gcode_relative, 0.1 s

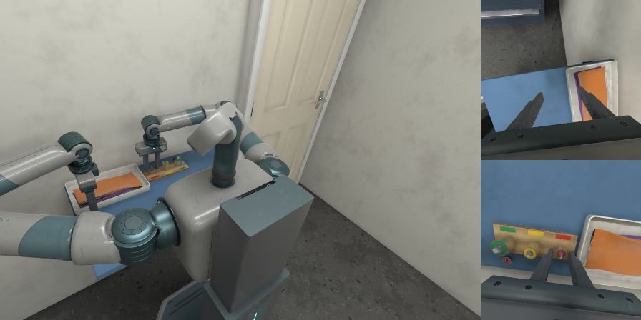R 609 -6 845, 17 0 -99, 0 100 0, 39. L 461 285 911, 17 0 -99, 99 1 17, 90. Base. Camera -339 334 1620, 59 -57 -57, -62 -77 14

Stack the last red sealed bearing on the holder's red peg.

T1 G91 G1 X0.0 Y0.1 Z4.5
